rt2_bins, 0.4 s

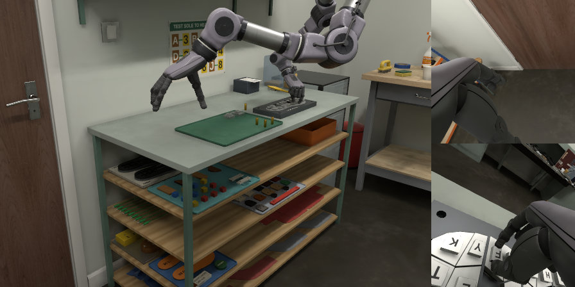R 35 -563 889, -1 0 -100, -51 86 1, 8, tips 14 30 124, 22 61 125, 5 45 63, -12 43 56, -28 40 51. L 592 424 1133, 0 0 -100, -100 0 0, 96, tips 15 12 123, 26 -105 124, 5 -106 125, -16 -106 122, -40 -102 103. Base. Camera 552 1392 1389, -5 -94 -35, -100 5 1

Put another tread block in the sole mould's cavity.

0 126 128 127 128 128 128 229 126 120 130 129 136 130 128 128 128 128 128 128 128 128 128 128 128 128 128 128 128 0 128 128 128 128 128 128 128 128 128 128 128 128 128 128 128 128 128 128
